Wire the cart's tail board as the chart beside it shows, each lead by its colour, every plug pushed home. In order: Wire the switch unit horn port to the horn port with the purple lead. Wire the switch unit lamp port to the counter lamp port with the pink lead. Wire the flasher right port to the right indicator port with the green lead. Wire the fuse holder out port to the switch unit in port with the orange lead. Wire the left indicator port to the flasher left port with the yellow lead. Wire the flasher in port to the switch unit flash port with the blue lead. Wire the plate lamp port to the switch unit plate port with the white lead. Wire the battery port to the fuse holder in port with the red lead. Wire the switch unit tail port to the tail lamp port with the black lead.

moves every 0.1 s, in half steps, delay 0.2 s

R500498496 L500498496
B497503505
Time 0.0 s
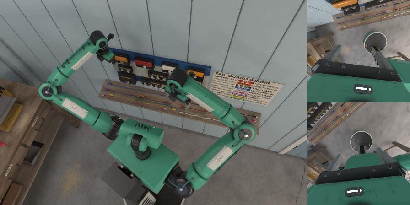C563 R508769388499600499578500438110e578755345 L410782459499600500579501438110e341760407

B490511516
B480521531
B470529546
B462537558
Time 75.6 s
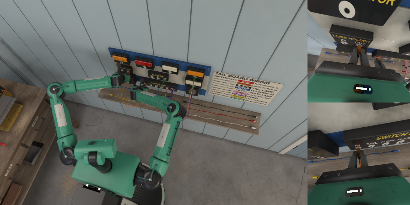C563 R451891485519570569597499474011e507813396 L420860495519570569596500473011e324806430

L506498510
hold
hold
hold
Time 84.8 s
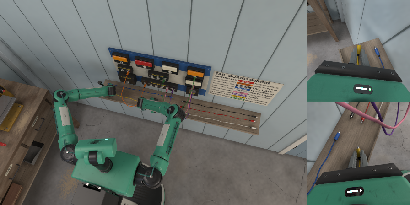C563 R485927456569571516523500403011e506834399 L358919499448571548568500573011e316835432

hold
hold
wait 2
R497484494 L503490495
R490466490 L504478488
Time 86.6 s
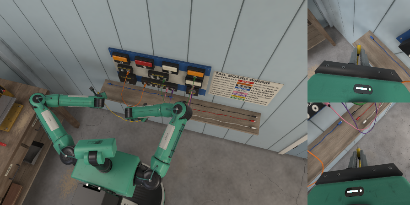C563 R463888423553580528560488421011e514805390 L364882466473571565592500538011e292816417

R496430557511466501500 L579388506500536500500e517446493
R497428560511464501500 L580388507500536500500e522446493
R496430559513466500500 L577390505500534500500
R495428561513466500500 L578386503500534500500
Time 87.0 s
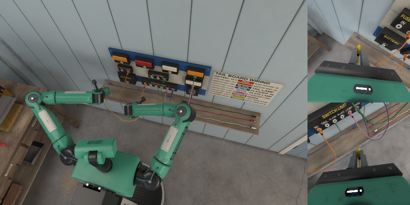C563 R460873432543579544578492438011e519796384 L380858466491571570599500512011e294805415

R496430559513466500500 L578388503500536500500
R496430562512466502500 L579392509500536500500
R505440575511472501500e518496483 L576410532500530500500
R516454593509478500500e508504498 L569430558501522498500e550478518
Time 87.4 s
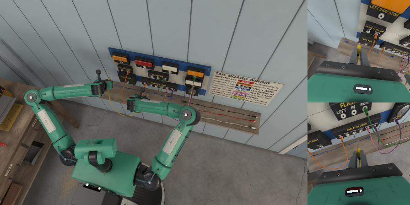C563 R459858446529574561591498460011e524792377 L396834468510571570599501486011e299796414

R522474598 L551462578501512498500e551490523
R526492591502496501500 L535486582e548502526
R520500568 L520500568
R513500539 L511498542
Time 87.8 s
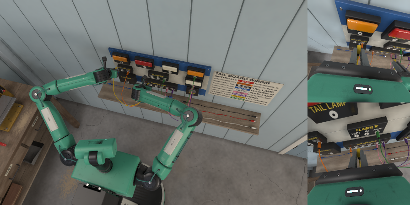C563 R462850466520571567596500472011e526792376 L409822481519571567596500472011e309791417

R506498514 L505498516
L502498501
hold
hold
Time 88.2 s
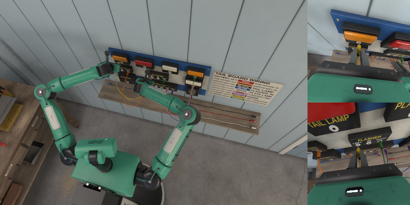C563 R464850474520571567596500472011e525795379 L411822490520571568596500472011e314792420

hold
hold
hold
hold
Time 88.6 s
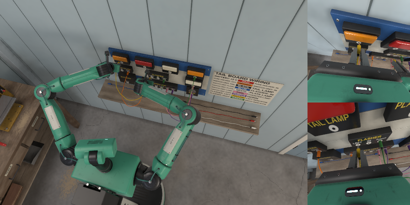C563 R464850474520571567596500472011e525795379 L411822490519571568596500473011e314792420

hold
hold
hold
R501510503500498500500 L502510501
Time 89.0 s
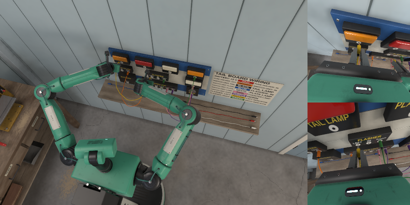C563 R464850474520571567596500472011e525795379 L411822490519571568596500473011e314792420

R502526505 L501526503497502501500
R503540511499496502500 L502540505
R503546515497496501500 L502544508496504503500
R504536518 L506536514
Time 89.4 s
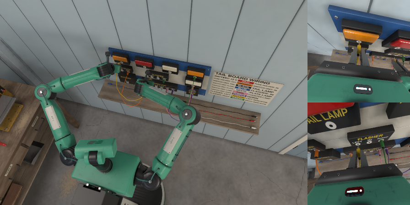C563 R464854475519571567596500473011e525796380 L411826491520571567596500472011e314793421

R505520521500498500500 L507520520
R506506519 L508508515498500499500
R506500514 L506500510
R504498509 L504496509
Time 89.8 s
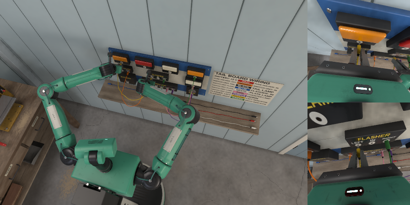C563 R465861480517572567597500475011e524801382 L412833495520573566596500470011e315796423

R504498509 L505496512
R504496514 L507496513
R505496516 L506498514
R505498516 L507498517
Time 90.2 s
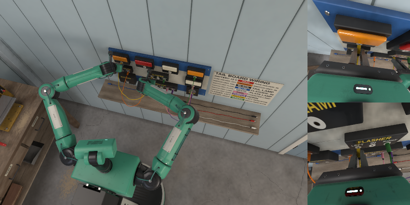C563 R466861481517573566597500475011e524802383 L413833496520574564596500471010e317797424

R505498516 L507500517
R504498514
hold
hold
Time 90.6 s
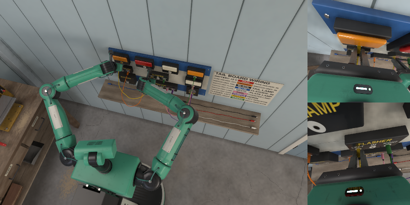C563 R466861483517573566597500475011e523803384 L413833497520574564596500471011e319797425

hold
hold
R502498505 L503498506503500499500
R500498500502500501514 L500498500500500500514
R501498498500500500509 L500498500500500500509
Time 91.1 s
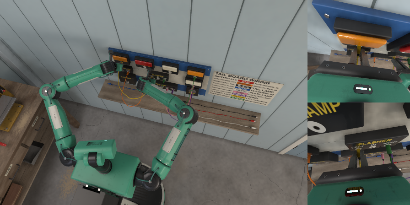C563 R466861483517573566597500475011e523803384 L413833497520574564596500471011e319797425

hold
L499496493
R499492490 L499492488
R495484484 L496484482
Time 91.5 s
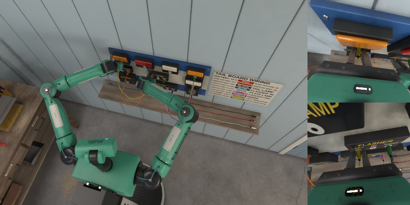C563 R467862483518574565597500475020e523802384 L413834499519575564596500471020e319797425

R494476474 L492476473
R488462450 L486460454e483478482
R480452428 L479450434500498500500e475472475
R473462399497504501500 L471460414500494500500e467476473
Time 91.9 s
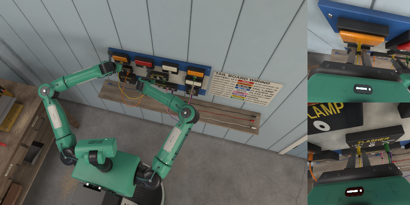C563 R465858479518573566597500475020e524801383 L412830494519574564596500471020e317796424

R470480379495506502500e510462469 L468480403500490500500e464482474
R468492369493508501500 L464492401502488501500e465484472
R471498368492508502511 L462498402502488501508
R473510369492510502500 L456514408500484500500
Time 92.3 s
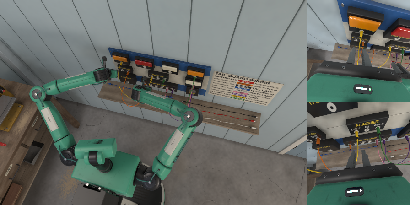C563 R460852457519574564596500472020e527792376 L406823476517574565597500476020e309790417

R478526377493512501500 L450536421500480500500
R493552408494514499500e489498508 L444572456499476502500
R510574444496516500500e490516519 L440602493499474502500
R519584474498516499500 L444618520500474500500
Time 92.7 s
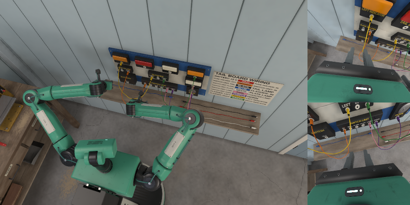C563 R455855430523577559594499465031e528787372 L397828458508573568599500488028e301789411

R523586487498516499500 L447622531502474501500e490548519
R523582492500516500500 L449616532502474501500e496546520
R525582488501516498500 L450614530502476501500e498550521
R525582488501514498500 L450616530502476501500e499554522
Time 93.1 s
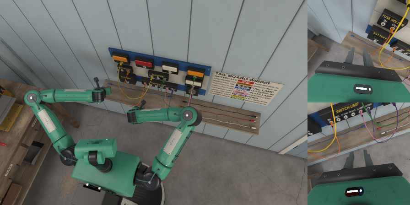C563 R459873426530578555589498454031e526792377 L385854462495573568600501507028e297798414

R525584491501514498500 L449618532503476499500e502556522
R524582493501514498500 L450616530503476499500
R524580493501514498500 L452612531502476501500
R527580496501516498500 L452614533500476500500
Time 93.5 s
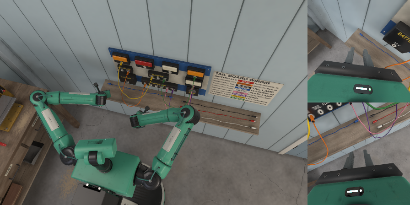C563 R464891424537577552583497445031e524803383 L373879469482572567597500525028e296810418

R528580506501516498500 L456612540500476500500
R535574537503514499500 L468600555503476499500e537548529
R544562571505512498500 L482584572503476499500
R550544597505510498500 L500554580502482501500
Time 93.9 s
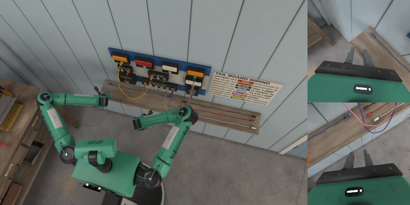C563 R470909425544576548576496435031e523815388 L363904478470572562590501543028e298822423

R548526614505510498500 L512532584502486501500
R547516620505508498500 L521516584500488500500
R545512619507506499500e477524517 L521512579501488498500
R541512609507504499500e474522518 L519510574503490499500
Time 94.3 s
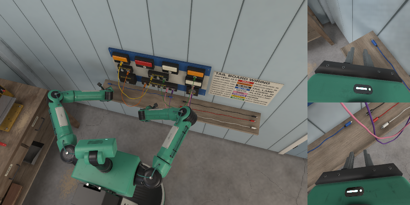C563 R479918447549574546570498429031e522824390 L362916496461571559584501555028e309830429

R534508593505504498500e475524516 L518508564502492501500
R524504565504504500500 L515504544500494500500
R516500543504502500500 L511500526
R507496520 L505496512
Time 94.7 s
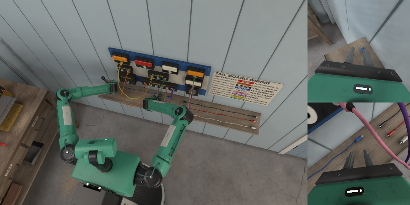C563 R487921468552571547568499426031e518828394 L365919510457571556579501561028e321834434

hold
hold
R501498498
L503498499
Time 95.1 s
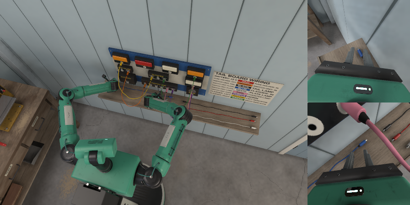C563 R489922474553571548567500426031e516830395 L366920514456571555579501562028e324835435

L507506508501498498500
L510514515
L509520514
L506522506
L503520499
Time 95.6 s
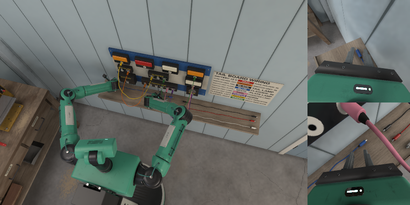C563 R489922474552571548567500426031e516830394 L367921516456571555578500562028e327837436

L501516498
L501508498
hold
hold
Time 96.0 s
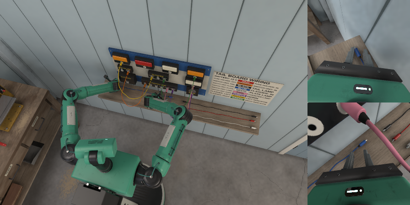C563 R489922474552571548567500426031e516830394 L367926517456571555578500562028e329840436

L499498497502500501472
hold
L501498498500500500500
hold
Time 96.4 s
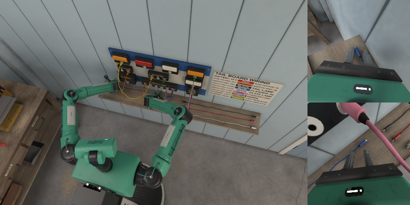C563 R489922474552571548567500426031e516830394 L367927517456571556578500562028e329840436

hold
hold
hold
hold
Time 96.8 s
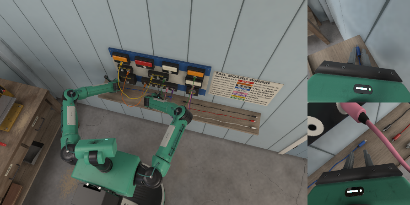C563 R489922474552571548567500426031e516830394 L368926517456571556578500563010e329840436

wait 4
L495486497
L489474492
L482464470500496500500
L478466447502492501500
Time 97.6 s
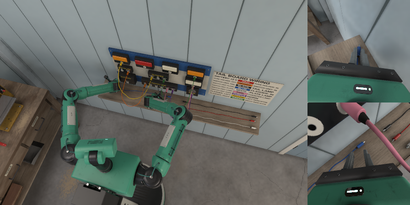C563 R489922474552571548567500426031e516830394 L367926517456571556578500562010e329840436

L477470433502488501500
L477476424500488500500
L478480422500488500500e469484490
L477482420500486500500e473484490
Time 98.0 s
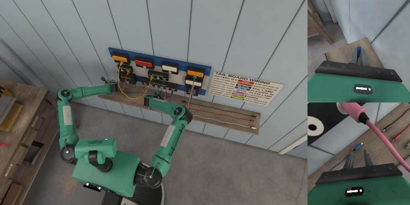C563 R489922474552571548567500426031e516830394 L363919507453570554575499566010e321835434

L479482421500486500500
L479484421499484502500
L480484432499476502500
L480490444500472500500
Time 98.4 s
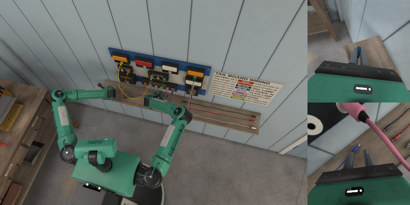C563 R489922473552571548567500426031e516830395 L359916490449570550569499572010e313831431

L485496460500474500500
L490498476500482500500
L497498489499490502500
hold
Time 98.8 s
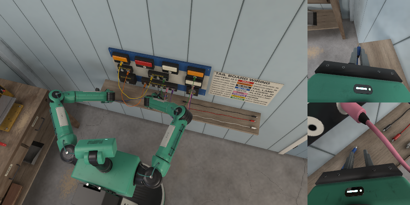C563 R489922474552571548567500426031e516830395 L356914479442571541557499582010e311831430

hold
hold
R500500509
R498504521
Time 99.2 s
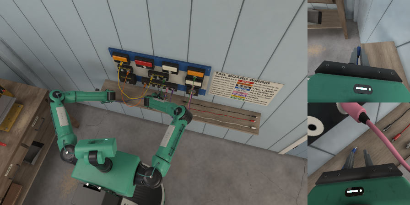C563 R489922474552571548567500426031e516830395 L355914478439570537552500586010e311831430

R497506530
R496508532500502500500
R499512520
R499516506
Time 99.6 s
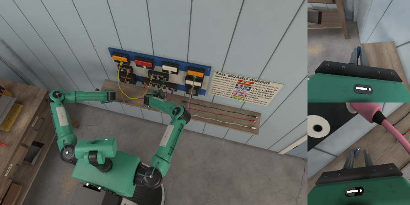C563 R488923478553571547567500426031e513832396 L355914478439570537552500586010e311831430

R503516499
R501514498
hold
hold
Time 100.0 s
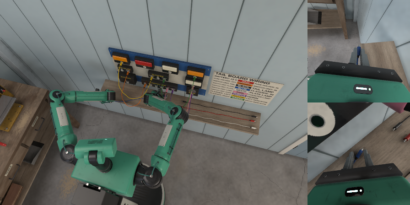C563 R488926481553571547566500425031e511835397 L355914478439570537552500586010e311831430

hold
R502500496500500500469
hold
hold
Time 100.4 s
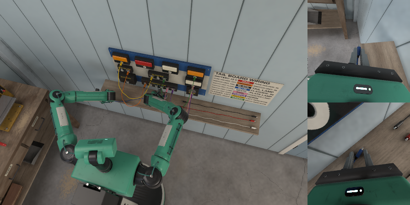C563 R488927481553571547566500425031e510836397 L355914478439570537552500586010e311831430

hold
hold
hold
hold
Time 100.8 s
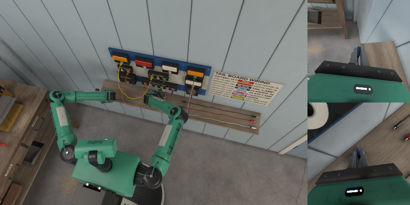C563 R488927481553571547566500425011e510836397 L355914478439570537552500586010e311831430

hold
hold
R498488487 L500496496
R493480471 L501494494
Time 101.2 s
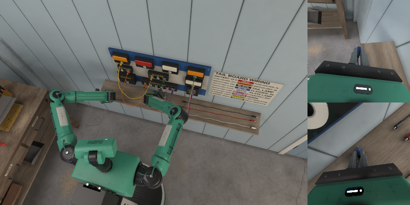C563 R488927481553571547566500425011e510836397 L355914478439570537552500586010e311831430

R485478444 L505490491
R476478419 L508486486503502499500
R464466401500496500500 L511478476503510495500
R458448396500490500500 L512470470503520490500
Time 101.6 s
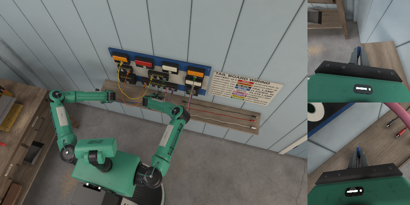C563 R485924472553571547566500425011e513833396 L355913477439570537552500586010e311831430

R456430397500488500500 L512458461505528487500
R458416405498486499500 L514450453505534482500
R460404417498484499500 L518436441504538480500
R465396429500482500500e517422468 L526428430504542480500
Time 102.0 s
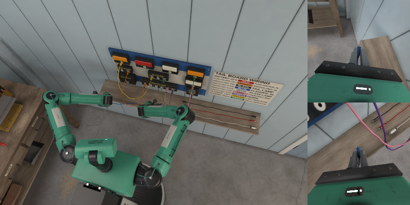C563 R477912451549571551572501431011e519823392 L358906470452573549565492576010e304828427

R477400454500482500500e516426466 L557436424501542480500e462474468
R486408479498482499500 L590450426497540480500e502476496
R495422504498482499500 L616464435497536480500e536482522
R501434519500484500500 L626478443496532482500e562486538
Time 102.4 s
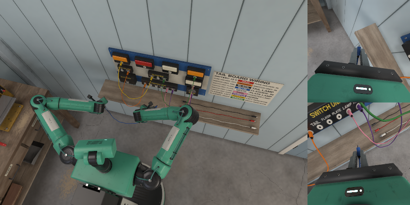C563 R470891438542570557581500441011e524807385 L368892455481577561582479552008e291822417

R502438522502486501500 L630482445494530481500e573490542
R502438522502486501500 L629482442494530481500e576492541
R500438521500484500500 L630480440496532482500e581496539
R500438521500484500500 L632480441496532482500e585498537
